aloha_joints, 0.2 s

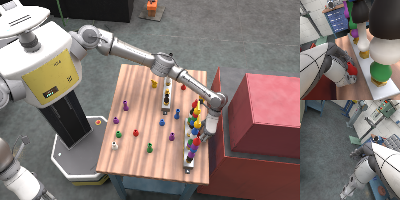R joints 51 79 -16 122 -104 94 -132, 510 -299 376, 0 0 -100, 100 0 0, 104, tips 9 -10 133, 25 112 135, 7 113 135, -11 113 131. L joints 49 45 -32 44 100 -76 -51, 700 404 19, -24 -23 -94, -67 75 -1, 27, tips 15 -28 134, 26 -72 135, 7 -70 135, -11 -44 71. Torso joints 769. Base. Camera 884 -182 1196, -38 40 -83, 73 69 0
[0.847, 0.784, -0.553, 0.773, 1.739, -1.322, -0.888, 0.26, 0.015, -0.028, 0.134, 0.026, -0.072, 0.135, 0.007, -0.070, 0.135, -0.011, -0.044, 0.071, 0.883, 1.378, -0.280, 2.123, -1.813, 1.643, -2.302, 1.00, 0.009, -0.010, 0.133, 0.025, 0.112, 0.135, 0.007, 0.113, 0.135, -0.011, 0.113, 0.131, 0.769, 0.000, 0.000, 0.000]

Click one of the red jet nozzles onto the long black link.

[0.848, 0.782, -0.555, 0.768, 1.737, -1.323, -0.887, 0.09, 0.016, -0.043, 0.130, 0.025, -0.065, 0.133, 0.006, -0.066, 0.133, -0.011, -0.044, 0.068, 0.885, 1.377, -0.281, 2.122, -1.813, 1.644, -2.302, 1.00, 0.009, -0.010, 0.133, 0.025, 0.112, 0.135, 0.007, 0.113, 0.135, -0.011, 0.113, 0.131, 0.769, 0.000, 0.000, 0.000]
